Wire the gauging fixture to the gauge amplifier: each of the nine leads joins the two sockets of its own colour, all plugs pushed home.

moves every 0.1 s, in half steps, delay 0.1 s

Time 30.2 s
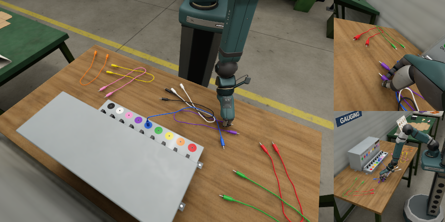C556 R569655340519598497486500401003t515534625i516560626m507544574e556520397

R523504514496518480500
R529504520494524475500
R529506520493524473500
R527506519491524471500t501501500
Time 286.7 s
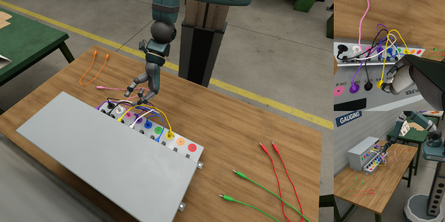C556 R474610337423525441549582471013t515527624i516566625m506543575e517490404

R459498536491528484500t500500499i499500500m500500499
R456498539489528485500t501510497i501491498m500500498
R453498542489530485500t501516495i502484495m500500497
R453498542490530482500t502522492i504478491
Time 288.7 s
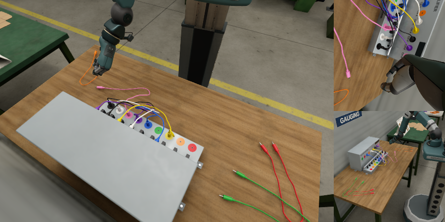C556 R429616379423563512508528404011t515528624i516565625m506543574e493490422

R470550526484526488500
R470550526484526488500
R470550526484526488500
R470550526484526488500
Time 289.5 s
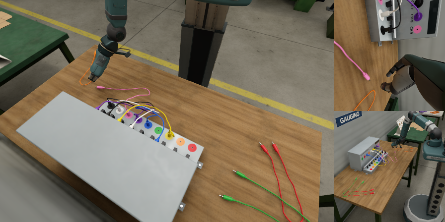C556 R418638390442579521473506404011t515528624i516565625m506543574e480508424

R495542506487514493500
R498530501492510494500
R500514500
R500504500
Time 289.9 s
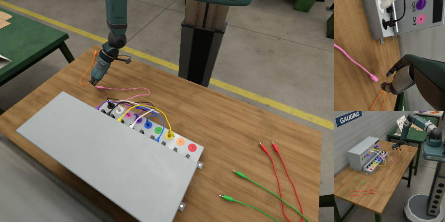C556 R417646390448583520465500407011t515528624i516565625m506543574e477516424

hold
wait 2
R502506499501496508500
R504512501503490516500
R506518500505484523500
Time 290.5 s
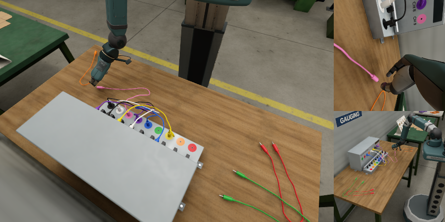C556 R417646390446582520466500406011t515528624i516565625m506543574e477518424

R506520500507482529500
R507524502508482533500
R507526502508482533500
R504528501507486529500
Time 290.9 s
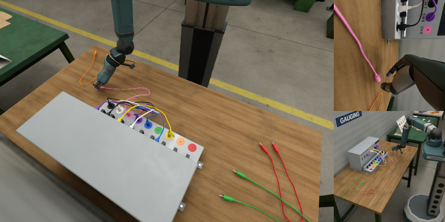C556 R418650390429569516477499403011t515528624i516565625m506543574e477525423

R502530499505490522500
R502526499502494512500
R502520499
hold
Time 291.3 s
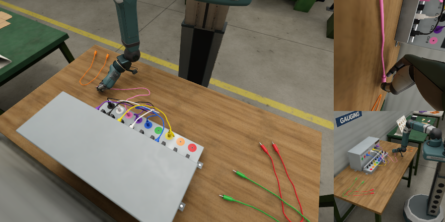C556 R418655390418556512485500401011t515528624i516565625m506543574e476535422

R500504500500500500500
hold
Rt500505500i500496500
hold
Ri500495500
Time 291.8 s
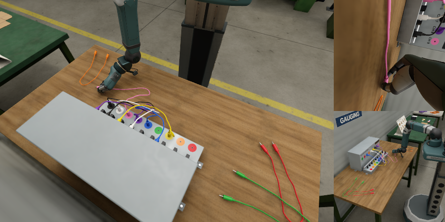C556 R418656390418556512485500401010t515529624i515565625m506543574e476537422

Rt500504500i500495500
Rt501504500i501495500
Ri501494500
Rt501500500i500496500
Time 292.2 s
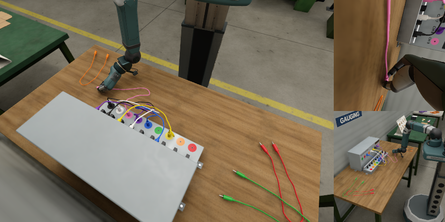C556 R418656390418556512485500401003t515534624i515561626m506543574e476537422

Rt500502499i500495498m500500499
Ri501496498m500500498
R500504500t500505499i501495498m500500497
hold
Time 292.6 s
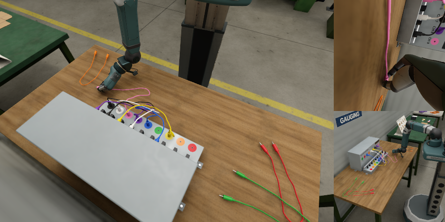C556 R418656390418556512485499401003t515534624i516559626m506543573e476537422

R501504502
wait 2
Rt501505499i501493499m500500499
R500502500t501509498i502489497m500500498
R501494497t502514496i503484495m500500497
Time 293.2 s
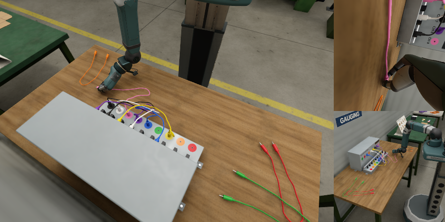C556 R418656390418556512485499401002t515535624i516559626m506543571e476537422

R501482496502498499500t502514495i503484494m500500497
R502466493504496501500t501513496i502486495m500500497
R503454491509494503500t501508498i501491497m500500497
R505446488514490504500t501507498i501493498m500500497
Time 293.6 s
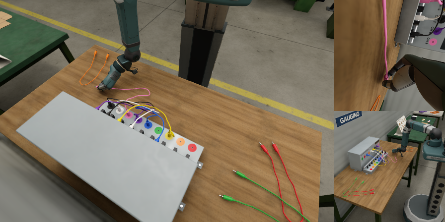C556 R419653390418556512486501401001t515535624i516558626m506544567e477533421

R506442486518486505500t501508498m500501498
R506438486521484508500
R508438485523482507500
R508438485523482507500
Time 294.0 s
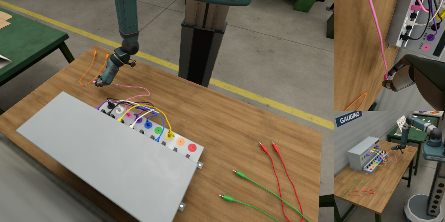C556 R420641387415551511495513401002t515535625i516558626m506544565e479521420

R510438484523482507500
R510438484523482507500
R510438484523480507500
R510438484524480509500
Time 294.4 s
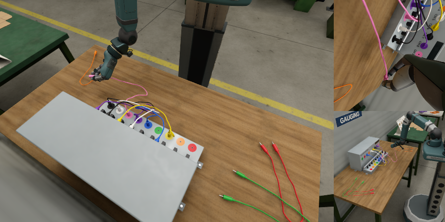C556 R422628383411544507507529405002t515535625i516558626m506545565e484508420

R510440484523480507500
R510440484523480507500
R511442482521480508500
R515454474521478508500
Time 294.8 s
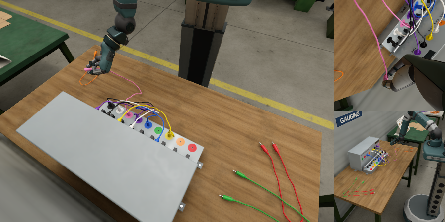C556 R424615380408538501518546413002t515535625i516558626m506545565e489496422

R517464467521476508500
R523478459522474510500
R527490452521472508500
R529498447519472509500
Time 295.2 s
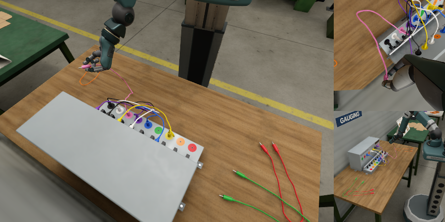C556 R427607373406533491528560425002t515535625i516558626m506545565e495489421

R531500444519470509500t502508497i501491497
R531502446520470510500t502510497i501490497
R531502444520470510500t502508497i501491497
R529504447519470509500t501510497i501490497m500500499
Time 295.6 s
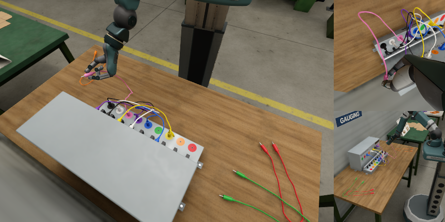C556 R433607361407529476538572442002t516535624i516558626m506545565e498489417

R523510447518472509500t500508498i501491497
R514520452518474509500t500509498i501490497
R503530457518476509500t500511497i502489496
R494536462515480508500t500508498i501492498
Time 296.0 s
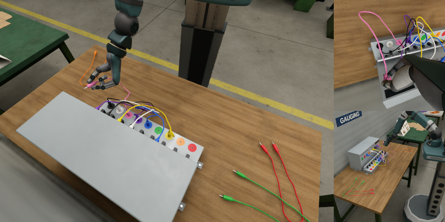C556 R438609350412527462542581460002t516535625i516558626m506545564e501492412

R490540468513484507500
R490534476508490504500m500500501
R493524483503494503500t500507498
R495514491
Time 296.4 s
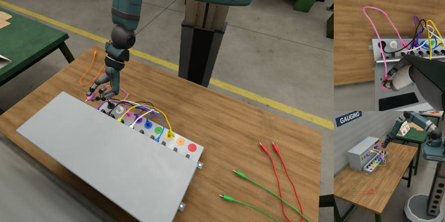C556 R436616343415527454542587473002t516535625i516559627m506545564e499501408

Ri502490497
hold
hold
hold
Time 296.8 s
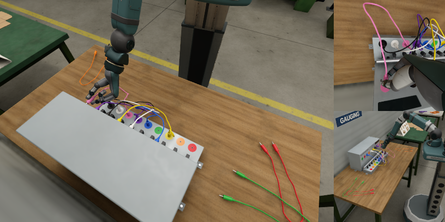C556 R436618342416526453542587474002t516535625i516558627m506545565e498503408

R495498491508498498500
R491498484515494493500
R491500484
R492500488504498499500i501491497m500500501
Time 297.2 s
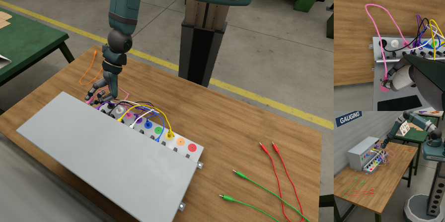C556 R435618340417530453544587479002t516535625i516558627m506545565e498503407

R493500490
R495500491
R496500495t500508498i501491497
R497500497t500509498i502490497
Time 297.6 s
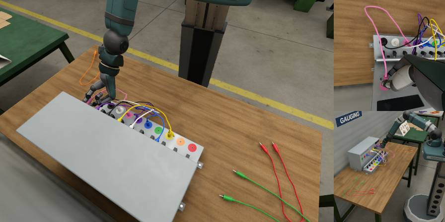C556 R434618338418532453545587481002t516535625i516558626m506545566e498504407

Rt500511497i502489496m500500499
Rt500512497i502488496m500500498
Rt500514495i502485494
R494502495t500516495i502483494m500500498
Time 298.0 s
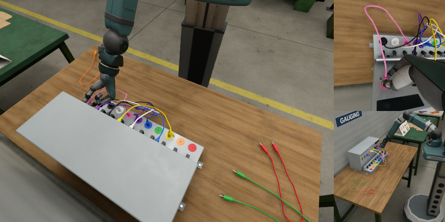C556 R434618338418532453545587481002t517535625i516558626m506545565e498504407

R494502494i503483494
hold
hold
R494500495t500518493i503481492
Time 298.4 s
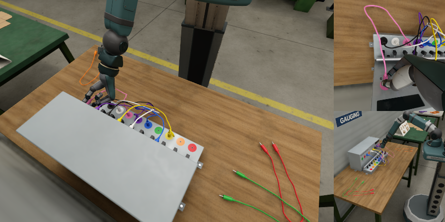C556 R434618338418532453545587481001t517535625i516557626m506545563e498505407

R494498494t500520493i503479492
R493498490
R489498487500500500500
R489498487i502479491
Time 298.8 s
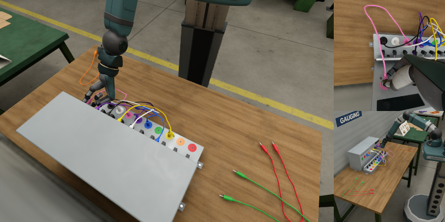C556 R433618337418532453545587481001t518536625i518557627m506545563e498505407

Rt499520493
hold
hold
hold
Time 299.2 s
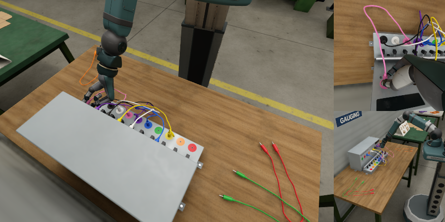C556 R433618337418532453545587482000t518535625i517557626m506545563e498505406

R496502499497498505500t499518493i502481492m500500501
R498504507496496508500t498510497i500490496m500498503
R499504509497494509500t498501499i500500498m500499506
R502504512497494511500t498498499i499503499m500499510
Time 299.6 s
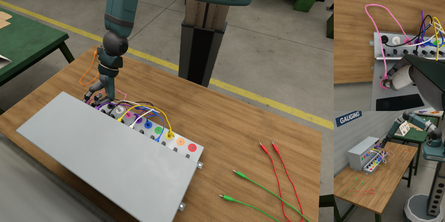C556 R433618337418529451543588481001t517535625i516558626m506544564e498505406

R502506514497494511500m500500509
R502506514497496509500t499499500i499502500
R501502508498498507500i500501500
hold
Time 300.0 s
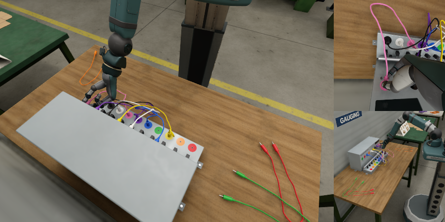C556 R434619339418522447537591481004t515533624i515561625m506543574e498506407

Ri500499500
R500500500500500500500t500506500i500496500
hold
Rt501501500i501495500
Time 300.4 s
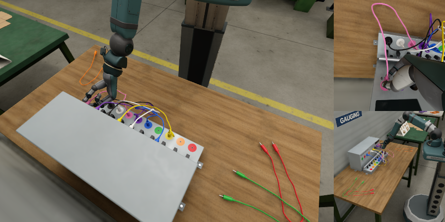C556 R434619339418521446536591481003t515533625i515560625m506543575e497506407

Rt502512496i502489496m500500498
Rt503524490i504477490m500500497
Rt504534483i506470483m500500497
Rm500500497
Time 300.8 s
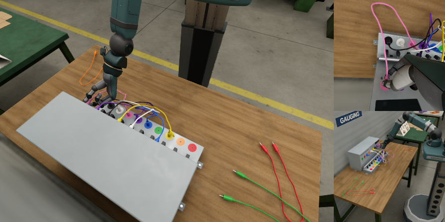C556 R433618339418520446536591481000t515536624i520558626m506543572e497506407

R499500498i502469483m500500497
R498498494t507531485m500500497
R494494487m500500497
R492492482
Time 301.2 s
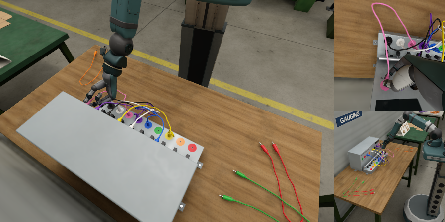C556 R433618339418521446536591481000t514537624i516558625m507543569e497506407

R489490478i506469484m500500497
R489490478
R486490477m500500497
R484490476
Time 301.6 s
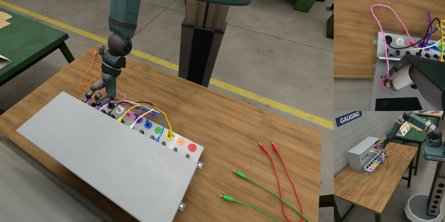C556 R433618338418522446537591482000t516537624i516558625m507543566e498506407

R482494476
R485498480t503532485m500501498
hold
hold
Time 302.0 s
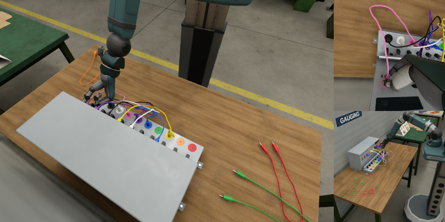C556 R432618337418522446537591482000t516537624i516558625m507544563e497507406

R493498492t501517494i502484494
R499500498t500501500i500500501m500499501
R499500498t501498500i500502500
R499500498t501497500i500504500
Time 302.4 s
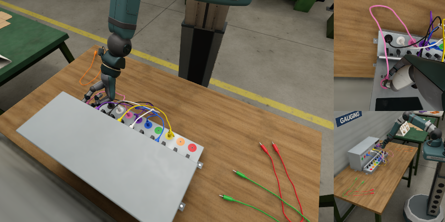C556 R433618337418521446536591481002t515535625i516559626m507544563e497506407

R505498503t501494499i500506499m500500502
R514496510t500498500i500502500m500501504
R526490521t499492500i499507500m500500504
R533486532500498500500t499494500m500498504
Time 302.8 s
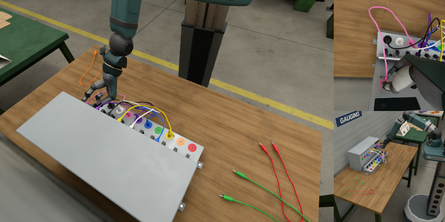C556 R434618339418521446536591481008t516530624i516563625m507544566e498505407

R539478542m500500505
R538472549500500500500m499500505
R532472547m499501504
R525476538
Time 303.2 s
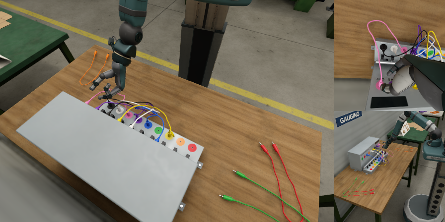C556 R442613348419521446536591481016t515525624i515569625m506543572e501497409

R513486521m500501502
hold
Rm500500501
R498502501
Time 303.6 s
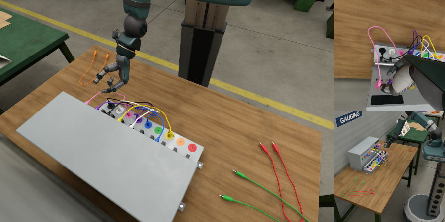C556 R445610351419521446536591481017t515524624i515569625m506544574e502492412

hold
hold
R498498507497504497500t500502500i500498500
R495498516496510493500t501513497i502487497m500500498
R491498526493516490500t500504499i500496499m500501500
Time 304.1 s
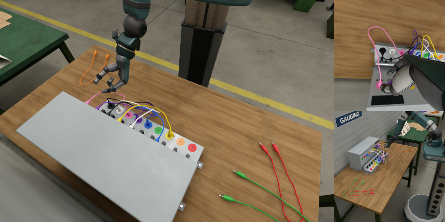C556 R444610352418521447536591480016t515525624i515569625m506543574e502492412

R487498533490522488500t501515496i502486496m500500498
R484498536489526485500t500499501i500501501m500500501
R484500541489528485500t501510497i502490497m500500498
R482498543489528485500t499497501i499503501m500500501
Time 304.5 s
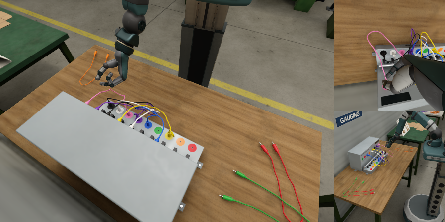C556 R442610358413525457540586469000t516536622i517557623m506543573e501490414

R482498543489528485500t499493502i498507502m500500501
R482498543486530483500m500500502
R482498543486530483500
R482496541487530485500
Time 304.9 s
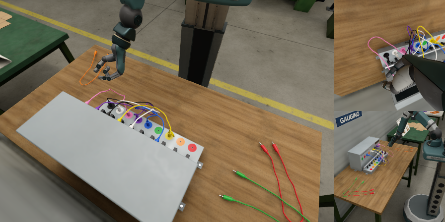C556 R439610368409532473541578453007t515531624i516563625m506544574e499488418

R480498544487530485500
R480498544487530485500
R480498544487532485500
R482498541487532485500
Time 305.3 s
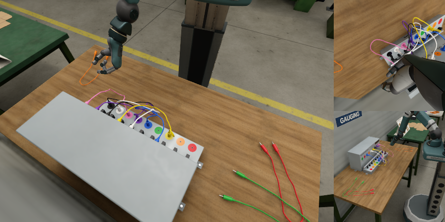C556 R435610377409540489538568437010t515529624i515564625m506544574e497486422

R480496544485532486500
R480496544485532486500
R478498545486532488500
R478498545486532488500
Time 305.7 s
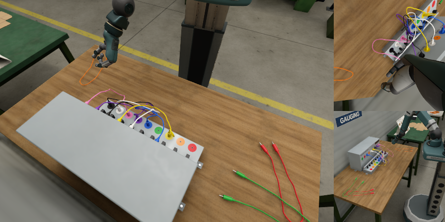C556 R431610387413549505528557423010t515529624i515564625m506544574e495484426

R478498545486532488500
R478496545486532488500
R478496545486532488500
R478496545486534488500
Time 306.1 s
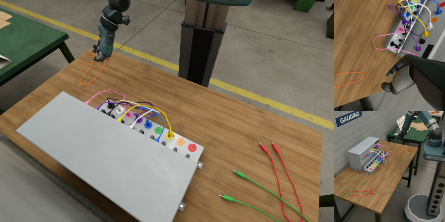C556 R427610396421558518514547413010t515529624i515564625m506544574e493483431

R478498545484534488500
R478498545484534488500
R479498546484534488500
R477498547484534490500
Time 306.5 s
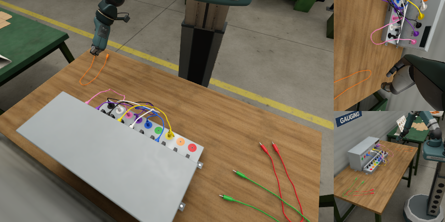C556 R423610406432568529496536407010t515529624i515564625m506544574e491482436

R477498547484534490500
R477498547484534490500
R479498546484534490500
R479498546484534490500
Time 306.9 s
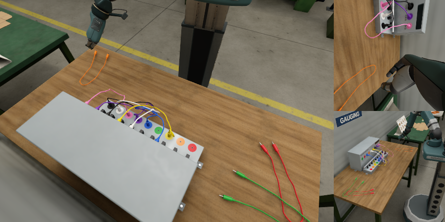C556 R420609415446576536475526407010t515529624i515564625m506544574e488481441

R479500546483534493500
R479506546483534493500
R480514544483534493500
R481522540483532493500
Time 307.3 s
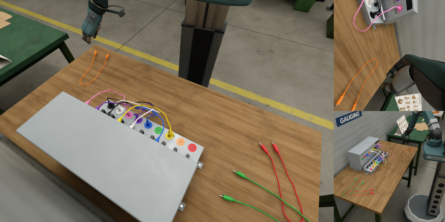C556 R416610423458583537456518412010t515529624i515564625m506544574e486481446

R482528537483532493500
R482530537483532493500
R484534536483532493500
R486534536484532495500
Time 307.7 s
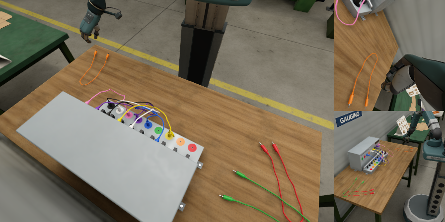C556 R413616432473590535435510424010t515529624i515564625m506544574e482486449

R486534536482532495500
R486534536482532495500
R484534536482532495500
R484534536484532495500
